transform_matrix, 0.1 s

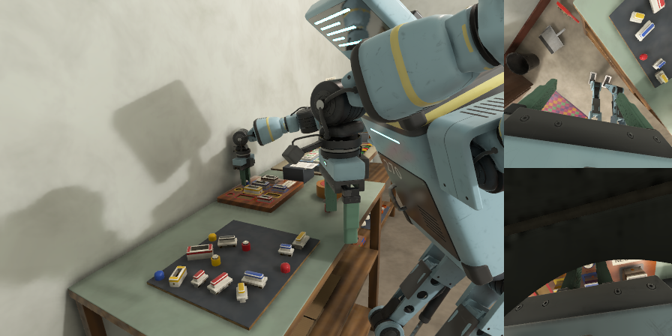R 532 -612 41, 0 0 -100, -57 -82 -1, 24. L 343 261 268, 0 0 -100, 0 -100 0, 110. Base. Camera 487 774 539, 1 -95 -30, -100 2 -9
right matrix: 0.821 -0.570 0.002 0.532 -0.570 -0.821 0.005 -0.612 -0.001 -0.005 -1.000 0.041; gripper: 0.024
left matrix: 1.000 0.002 0.004 0.343 0.002 -1.000 -0.003 0.261 0.004 0.003 -1.000 0.268; gripper: 0.110
base: 0.000 0.000 0.000

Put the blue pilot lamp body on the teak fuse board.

right matrix: 0.822 -0.569 -0.001 0.532 -0.569 -0.822 0.006 -0.613 -0.004 -0.005 -1.000 0.022; gripper: 0.000
left matrix: 1.000 0.002 0.003 0.345 0.002 -1.000 -0.001 0.259 0.003 0.001 -1.000 0.267
